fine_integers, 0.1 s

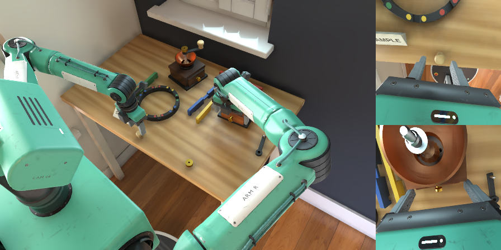R 665 32 57, 19 4 -98, 18 -98 -1, 110. L 399 271 59, 1 0 -100, 1 -100 0, 55. Base. Camera 89 -375 908, 40 47 -79, 67 -74 -9
66521,3189,5732,-30870,-2708,-2957,11000,39877,27132,5854,-31395,-113,-92,5488,0,0,0

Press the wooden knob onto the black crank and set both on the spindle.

65769,2710,8127,-30868,-2691,-2944,11000,40023,26722,5853,-31413,-118,63,5488,-21,5,1
